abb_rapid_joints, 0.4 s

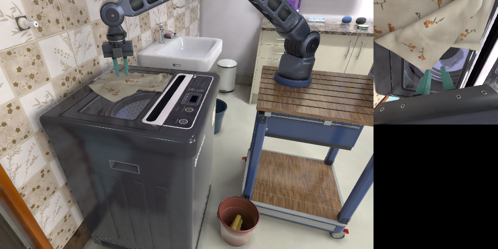R joints -42 49 -7 61 5 71 99, 858 494 1027, 0 -1 -100, -89 -46 0, 25. Camera 322 1285 1391, 26 -78 -56, -95 -31 -1
MoveAbsJ [-42.2,48.7,-6.9,61.0,5.0,70.8,98.8], vmax, fine, tool0;
g_MoveTo 24.6;

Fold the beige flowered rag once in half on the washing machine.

MoveAbsJ [-43.3,56.9,-7.6,46.7,6.4,76.8,106.0], vmax, fine, tool0;
